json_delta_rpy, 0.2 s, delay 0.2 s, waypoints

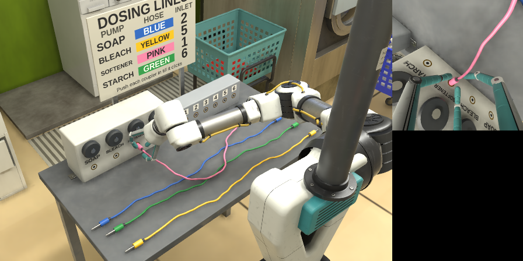R 681 -1 60, 58 5 -82, -25 96 -11, 31, tips 0 -22 200, 19 11 200, -19 11 199. Base. Camera -304 490 1024, 63 -46 -63, -59 -81 0

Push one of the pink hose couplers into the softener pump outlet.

{"arm": {"position": {"x": -11.1, "y": -15.1, "z": 29.0}, "grip": 0.20, "thumb": {"thumb_x": 0.0, "thumb_y": -3.0, "thumb_z": 0.0}, "index": {"index_x": 2.0, "index_y": 1.1, "index_z": 0.0}, "middle": {"middle_x": -2.0, "middle_y": 1.0, "middle_z": 0.0}}, "base": {"forward": 0.0, "left": 0.3, "turn_left": 0.0}}
